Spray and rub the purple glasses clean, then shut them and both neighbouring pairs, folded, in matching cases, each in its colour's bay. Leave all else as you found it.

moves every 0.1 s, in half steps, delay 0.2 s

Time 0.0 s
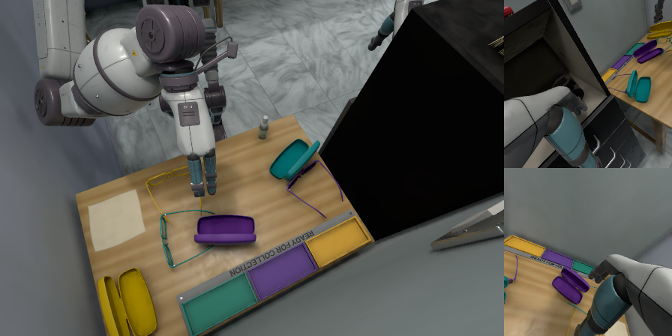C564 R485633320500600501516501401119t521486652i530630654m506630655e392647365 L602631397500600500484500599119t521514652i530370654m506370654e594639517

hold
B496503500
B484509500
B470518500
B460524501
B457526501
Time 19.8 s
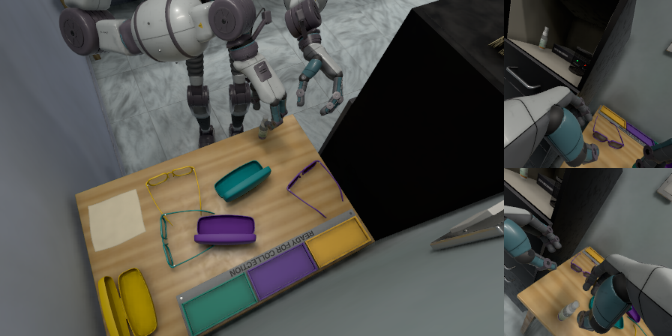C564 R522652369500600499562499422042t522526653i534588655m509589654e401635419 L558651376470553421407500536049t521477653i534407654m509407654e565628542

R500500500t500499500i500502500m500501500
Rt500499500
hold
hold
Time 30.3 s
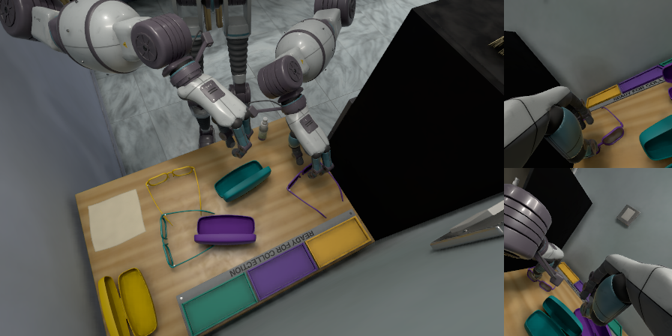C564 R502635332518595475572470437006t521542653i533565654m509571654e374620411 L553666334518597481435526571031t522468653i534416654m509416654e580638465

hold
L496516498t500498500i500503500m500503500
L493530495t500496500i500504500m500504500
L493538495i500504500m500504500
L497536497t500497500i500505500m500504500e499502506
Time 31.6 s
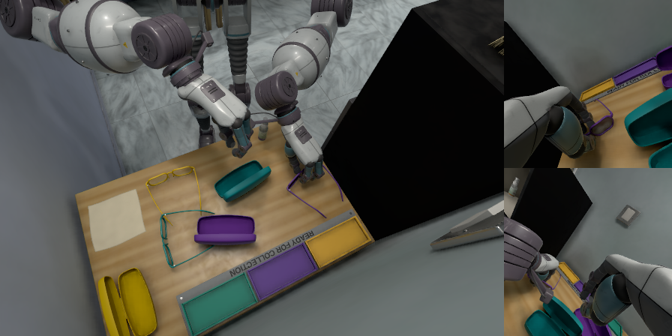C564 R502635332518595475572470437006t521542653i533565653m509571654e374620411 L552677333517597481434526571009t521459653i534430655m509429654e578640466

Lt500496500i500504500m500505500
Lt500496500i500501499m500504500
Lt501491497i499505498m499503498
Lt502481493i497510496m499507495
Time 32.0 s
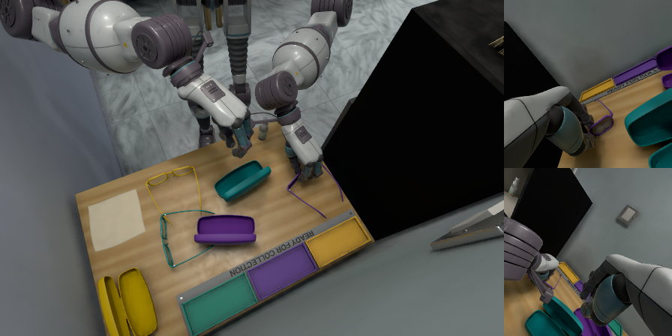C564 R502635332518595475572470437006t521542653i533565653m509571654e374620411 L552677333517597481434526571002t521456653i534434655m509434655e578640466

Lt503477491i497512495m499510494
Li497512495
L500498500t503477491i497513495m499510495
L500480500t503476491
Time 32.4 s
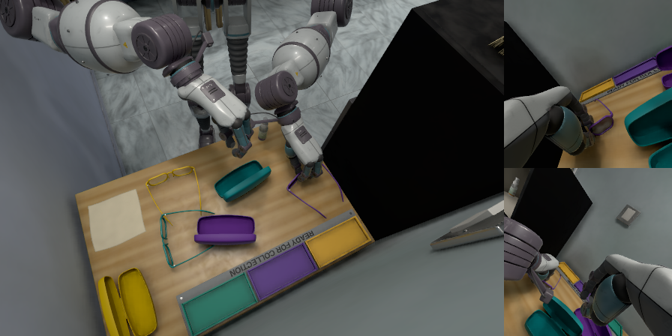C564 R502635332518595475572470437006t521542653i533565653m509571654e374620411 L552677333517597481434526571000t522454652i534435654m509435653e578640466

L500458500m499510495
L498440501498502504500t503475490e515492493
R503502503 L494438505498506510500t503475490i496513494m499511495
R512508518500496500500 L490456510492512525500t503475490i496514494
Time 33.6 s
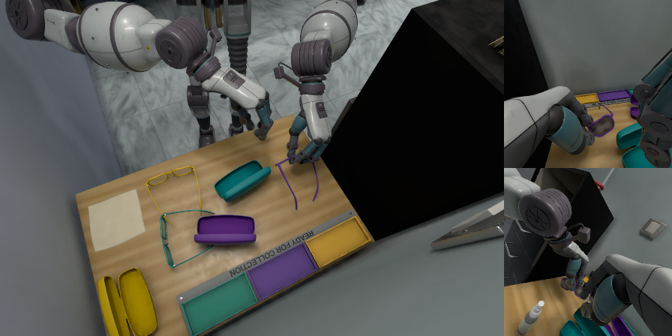C564 R519646357530594482583465457006t521542653i533565653m509571654e375625417 L542660340457583463445508583000t521453652i533436655m509435654e596631488

R529520546502486496500 L490496510490510526500
R513512523t501515495i499497499m499489495 L495500504494506515500
R503506507 L498500501
hold
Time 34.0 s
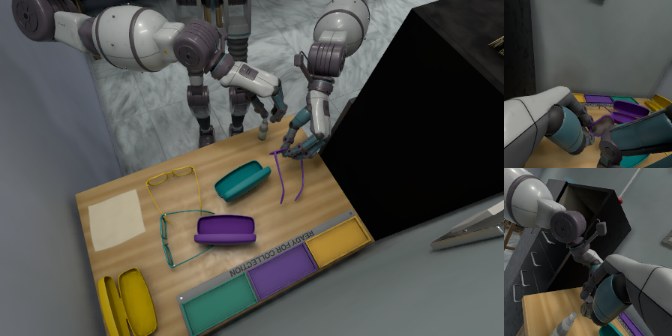C564 R526651368534593486586463466006t521542653i533565653m509571654e377626418 L539659342440571462451504587000t521453652i533436655m509435654e602627493

R500500500500498500500
hold
hold
R500510500
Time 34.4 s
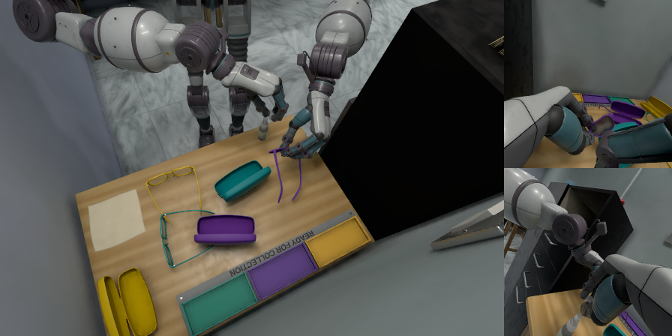C564 R526651368535593487587463466006t521542652i533566654m508571654e377626418 L538658342439570462451504587000t521453652i533436655m509435654e602627493

R498518501
R497522503
R498520501499500498500
R500518500
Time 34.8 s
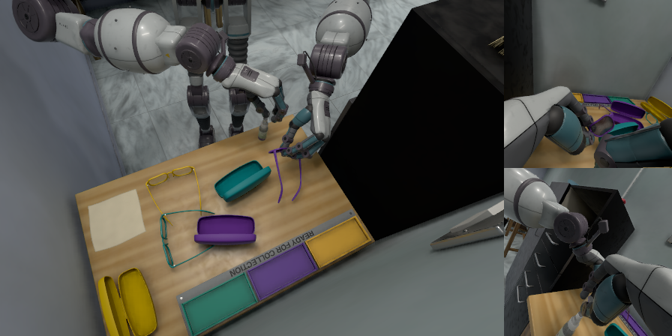C564 R526653368535593487587463466006t521542652i533566654m508571654e377626419 L538658342439570462451504587000t521453652i533436655m509435654e602627493

R500520500
R500520500t499513496i499494498m500488494
hold
Rt498511497
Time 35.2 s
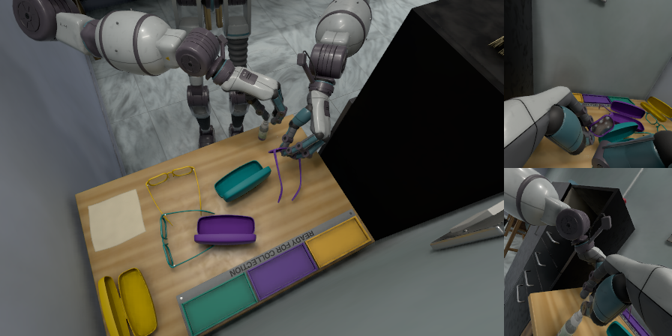C564 R526655368536592486586462467005t522545651i534568654m508573655e376627420 L538658342439570462451504587000t521453652i533436655m509435654e602627493

hold
R499512498
R499508498
R499504498
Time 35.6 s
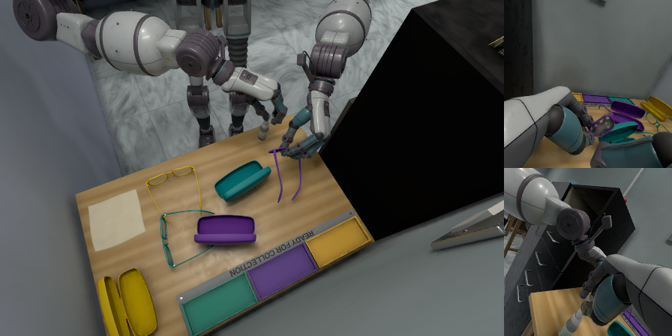C564 R526655368535593486586462467005t522545652i534567654m509573655e376627419 L538659342439570462451504587000t521453652i533436655m509435654e602627493

R502502499
R502498499
R500492500
R499488498
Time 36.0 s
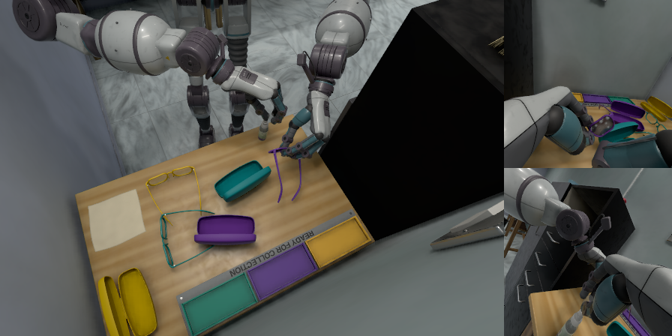C564 R526654368535593486586462467005t521544652i534567654m509573655e377627419 L538658342439570462451504587000t521453652i533436655m509435654e602627493

R499476498
R500468500 L500500500
R501478502
hold
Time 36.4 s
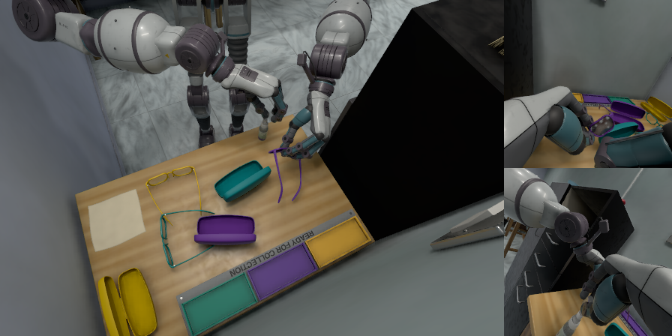C564 R525650368535593486586462467006t521542653i534566654m509572654e376626418 L538658342439570462451504587000t521453652i533436655m509435654e602627493

R500500500
hold
R500500500501500502500 L501500502
R498504501506502511500t501514496i499496499 L510500510498498491500
R498508501509502521500 L523500520498496481500
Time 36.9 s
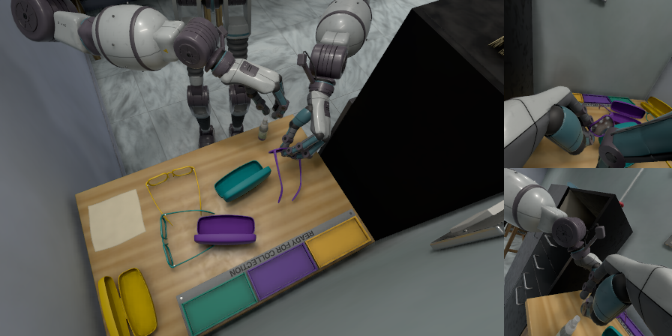C564 R525649368535593487587463467006t521542653i534566654m509572654e377626417 L538658342439570462451504587000t521453652i533436655m509435654e602626493

R500510503512500534500 L535498531496494470500
R498514504515500541500 L544498539495492463500
R497512503516500539500 L548498541495490458500
R497510503511500530500 L545500540495492458500
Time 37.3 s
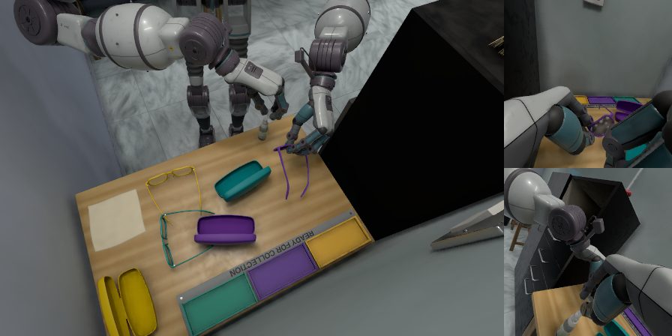C564 R524651369518598493591481464006t521542653i534566654m509571654e384624409 L545658347453578459450515585000t521453652i533436655m509435654e600627501

R500504503505500516500 L536500532495494468500
R498500501502500506500 L527500524497494477500e490498529
L516500513497496487500e496498514
Le498500504
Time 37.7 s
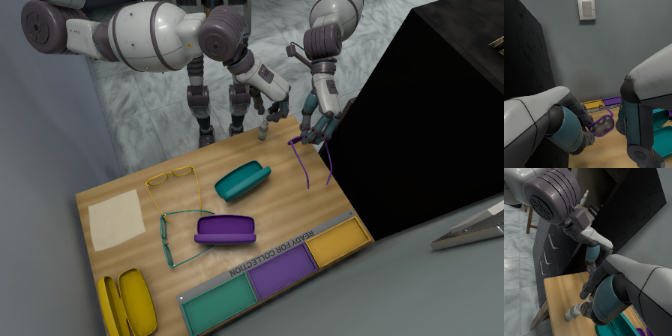C564 R523653370500600500593500463006t521542653i534566654m509571654e390623403 L555658355478586453451531581000t521453652i533436655m509435654e596627510

L500504500502500499500
R502500499
hold
hold
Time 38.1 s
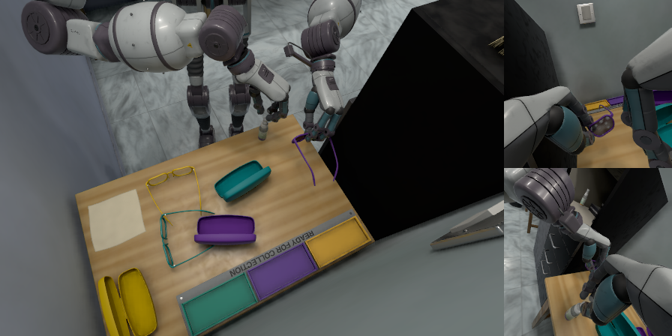C564 R523652370500600500593500463006t521542653i534566654m509571654e390623403 L556658355480586453451533581000t521453652i533436655m509435654e596627510

hold
hold
R500502500
R501508502500498500500
R501512502
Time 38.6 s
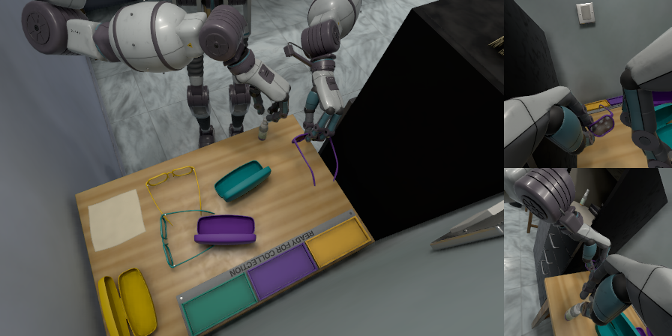C564 R523653370500600500593500463006t521542653i534566654m509571654e390623403 L556658355480586453451533581000t521453652i533436655m509435654e596627510

R501512502
R501512502
R500512500
R500512500
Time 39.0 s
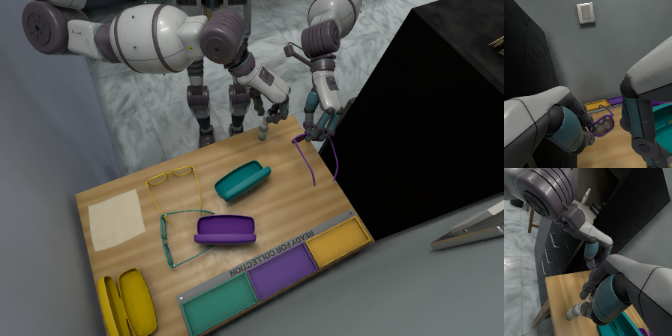C564 R523655370500600500593500464006t521542653i534566654m509571654e390623404 L556658355480586453451533581000t521453652i533436655m509435654e596627510

R500512500
R500510500
hold
hold
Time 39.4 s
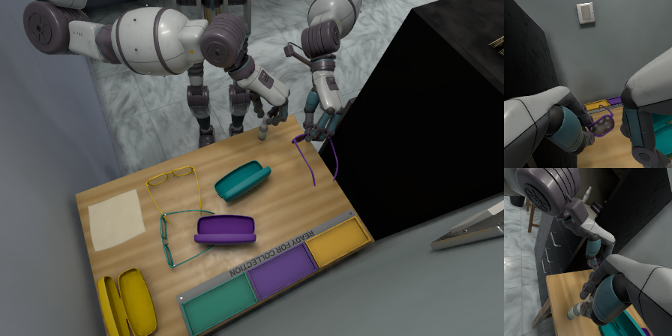C564 R523658370500600500593500464006t521542653i534566654m509571654e390624404 L556658355480586453451533581000t521453652i533436655m509435654e596627510

hold
R500508500t501520493i498493497m499486493
R500514500t501522492i498492496m499485492
R498518501t501523492i498491496m499484492
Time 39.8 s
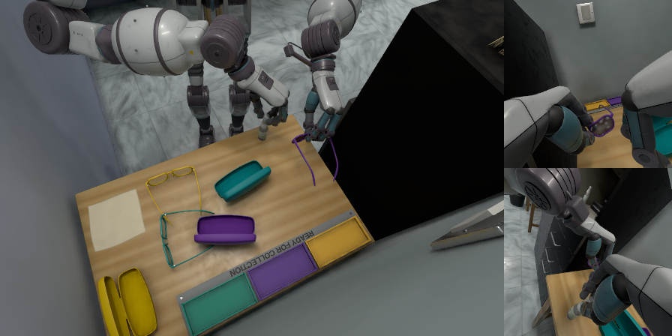C564 R523658370500600500593500464006t521542653i534565654m509571654e390624405 L556658355480586453451533581000t521453652i533436655m509435654e596627510

R498524501i498492497
R500524500
R500522500
R498524501
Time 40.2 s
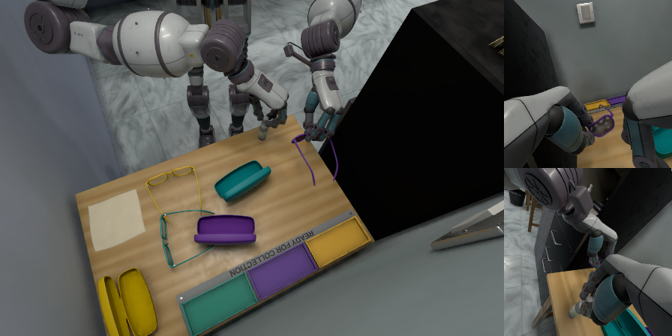C564 R523660370501600500593499464005t521542653i534564653m509571654e390625406 L556658355480586453451533581000t521453652i533436655m509435654e596627510

Rt503524491i497491496m499487495
hold
hold
hold
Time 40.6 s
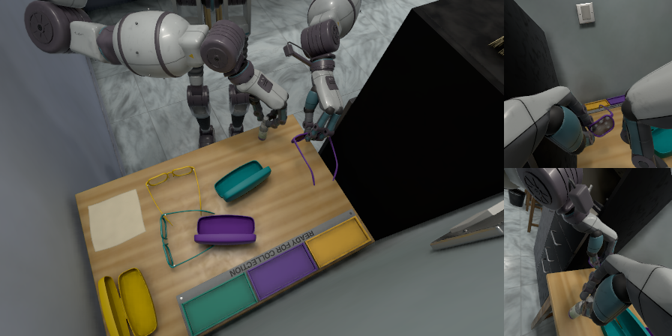C564 R523661370501600499593499464005t521542652i533564653m509571654e390625406 L556659356480586453451533581000t521453652i533436655m509435654e596627510

R498504501 L503492482507500497500
R498490501503504503500 L504486463519502492500
R502486499501518502500e508504507 L504478445531502485500e512512390
R503488497500534500500 L504476438542502482500e476532368
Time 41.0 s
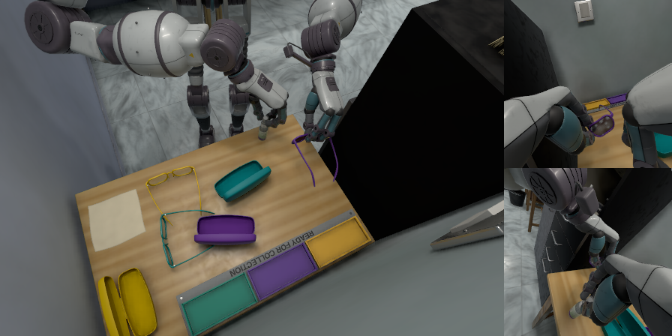C564 R523660371500600500593500463005t521542652i533565653m509571655e390625406 L556658352483589459452529583000t521453652i533436655m509435654e599627503

R503494503500546500500 L500472436546502481500e446542353
R501500507500552500500 L498474437543504480500e436536351
R502498506497550500500 L499476447534504485500e454516373
R501502504498542501500 L500486462527502489500
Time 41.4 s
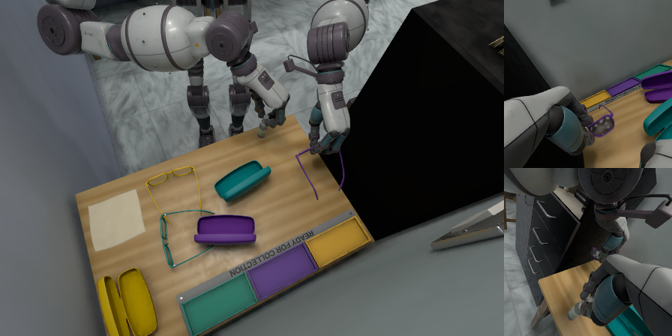C564 R524658370500600501578500437005t521542652i533565653m509571655e395631413 L558653340494599488456509589000t521453652i533436655m509435654e590634474

R503510503498526501500 L502494480
R501518502498512501500 L502498493505500496500
R500516503
hold
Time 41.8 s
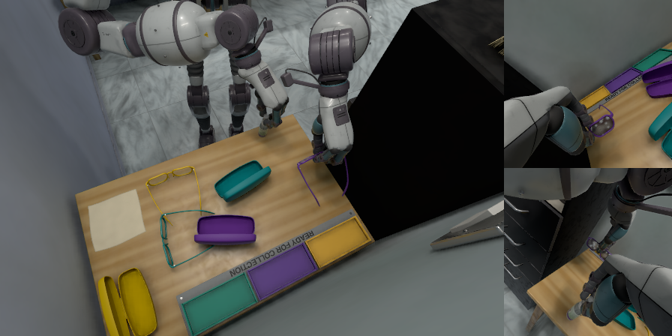C564 R524660371500600500562500422005t521542652i533565653m509571655e400636420 L558651336500600500457500590000t521453652i533436655m509435654e588634461

hold
hold
hold
hold
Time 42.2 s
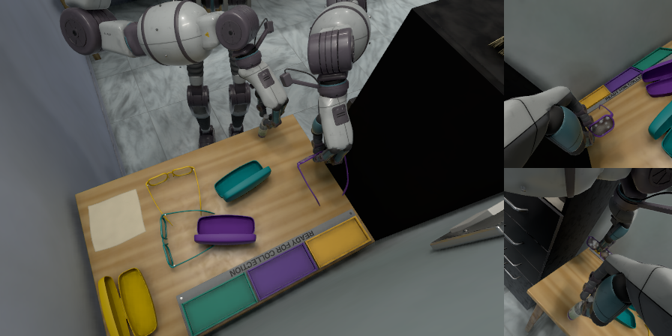C564 R524660371500600500562500422005t521542652i533565653m509571655e400636420 L558651336500600500457500590000t521453652i533436655m509435654e588634461

Rt502518494i499493497m500490495
R499510498t501506498i500497499m500496498
Rt500499500i500501500m499500500
Rm500501500
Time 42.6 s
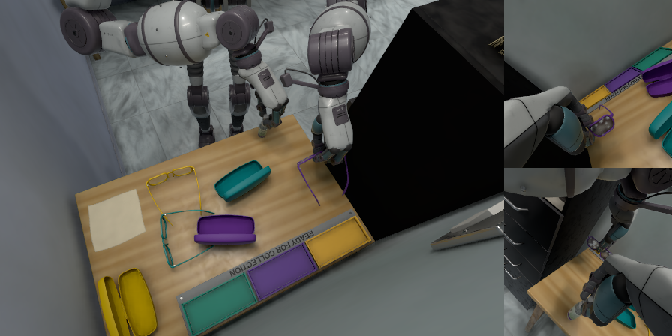C564 R524660371500600500562500422006t522542652i533564653m509571654e400636420 L558651336500600500457500590000t521453652i533436655m509435654e588634461

Ri499502500
R499504498t500500499m500502500
R499494498t500498499i500504500m500503500
R500484500t500494500i500511500m500508500
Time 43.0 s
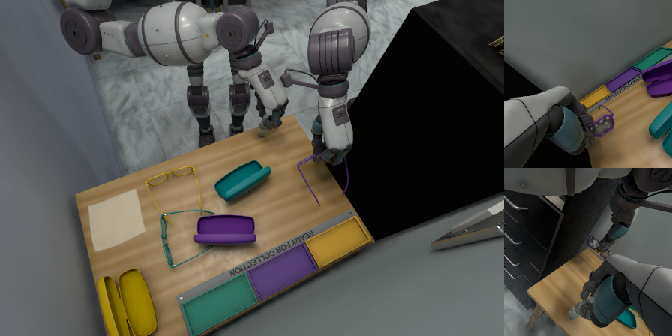C564 R524661371500600500562500422010t521539652i533567653m508573654e400636420 L558651336500600500457500590000t521453652i533436655m509435654e588634461

R500466500t500490501i501518500m500512500
R500452500t500489501i501517501m500512500
R500452500t500492501i501511501
R501462502t500497500
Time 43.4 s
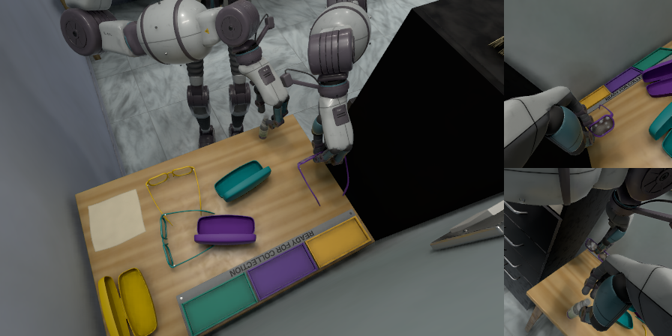C564 R524654371500600500562500422034t521530653i533584654m509585654e401635418 L558651336500600500457500590000t521453652i533436655m509435654e588634461

R500478500
Rt500501500
hold
R500500500
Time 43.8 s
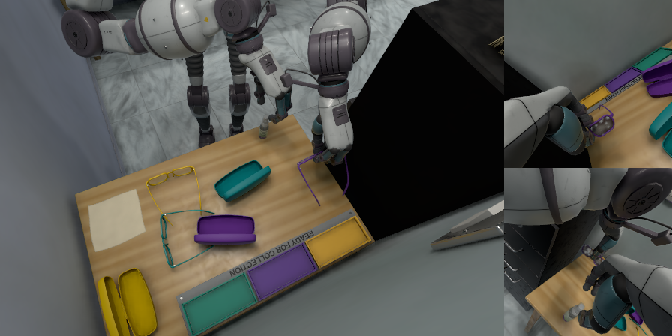C564 R524649371500600500563500422040t521527653i534588654m509588654e402634416 L558651336500600500457500590000t521453652i533436655m509435654e588634461

hold
Rt500496501i499506502m500495498
Rt500483502i496520503m499480484
Rt500471502i495532501m499469463
Rt501468499i492529498m500474453
Rt501476496i493520495m501489464
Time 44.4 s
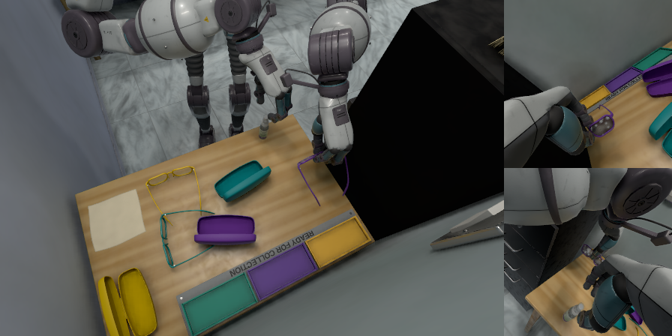C564 R524649371500600500563500422057t521510656i530610658m507566634e402634416 L558651336500600500457500590000t521453652i533436655m509435654e588634461

Ri493509497m501498478
hold
Rm500500495
Ri500501500
